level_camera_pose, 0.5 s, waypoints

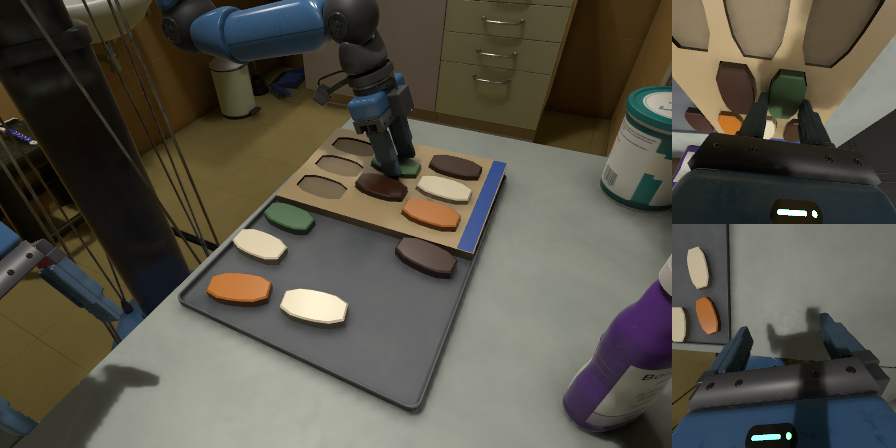R -250 308 185, 45 89 -12, -28 1 -96, 94. L 80 376 569, 31 94 -14, 53 -5 85, 43. Base. Camera 417, -4 67 74, 100 6 0
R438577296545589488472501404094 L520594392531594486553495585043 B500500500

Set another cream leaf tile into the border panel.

L520593392531594486553495585058
